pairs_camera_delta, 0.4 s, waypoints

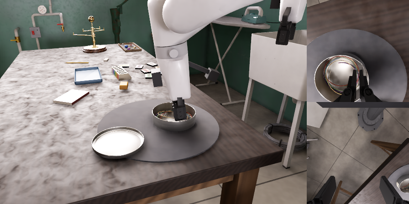R 397 -193 726, 1 91 42, -59 34 -73, 89. L 68 22 630, 16 89 42, 5 41 -91, 6. Camera 1155, -1 -91 -42

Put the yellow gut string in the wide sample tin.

R: position x=+0 y=+0 z=+0 | L: position x=+1 y=-66 z=-25 rotation rx=-0.3 ry=-1.5 rz=+3.3 grip=+40
